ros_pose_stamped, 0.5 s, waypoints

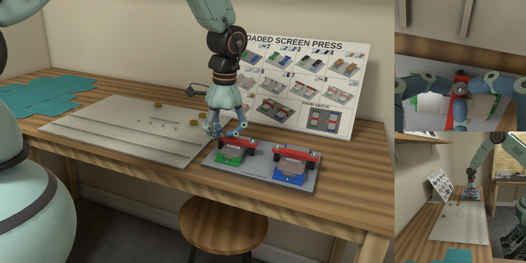R 445 -238 50, 1 0 -100, 95 -33 1, 22, tips 0 -20 132, 17 9 132, -16 9 132. Base. Camera -289 -496 424, 83 37 -42, 42 -91 3
pose: {position: {x: 0.4446, y: -0.2377, z: 0.0499}, orientation: {x: 0.814, y: 0.580, z: 0.005, w: 0.004}}
gripper: {position: 0.0223}
thumb: {thumb_x: 0.0000, thumb_y: -0.0197, thumb_z: 0.1320}
index: {index_x: 0.0166, index_y: 0.0094, index_z: 0.1323}
middle: {middle_x: -0.0161, middle_y: 0.0094, middle_z: 0.1324}
base: {forward: 0.0000, left: 0.0000, turn_left: 0.000}

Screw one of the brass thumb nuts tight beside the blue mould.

pose: {position: {x: 0.4449, y: -0.2378, z: 0.0806}, orientation: {x: 0.815, y: 0.580, z: 0.001, w: 0.002}}
gripper: {position: 0.0238}
thumb: {thumb_x: 0.0000, thumb_y: -0.0193, thumb_z: 0.1320}
index: {index_x: 0.0167, index_y: 0.0095, index_z: 0.1323}
middle: {middle_x: -0.0171, middle_y: 0.0102, middle_z: 0.1324}
base: {forward: -0.0003, left: 0.0002, turn_left: 0.000}
